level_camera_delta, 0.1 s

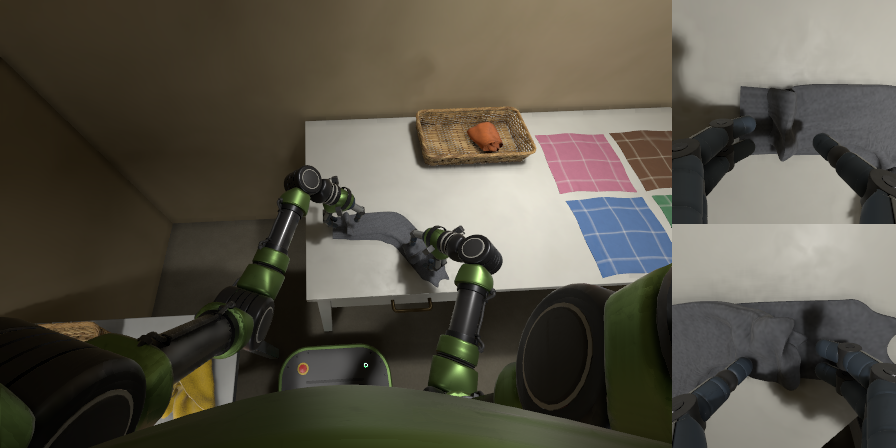R 255 826 339, -11 98 16, 58 19 -79, 57, tips 0 -38 146, 12 36 147, -12 36 147. L 29 815 445, 19 98 1, 98 -19 5, 51, tips 0 35 146, 12 -34 147, -12 -33 147. Base. Head -3 62. Camera 1663, 0 88 47, 100 0 0

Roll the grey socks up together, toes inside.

R492494510507501505501t500500500i500499500m500499500 L509504500500500492501t500500500i500500500m500500500 B500500500
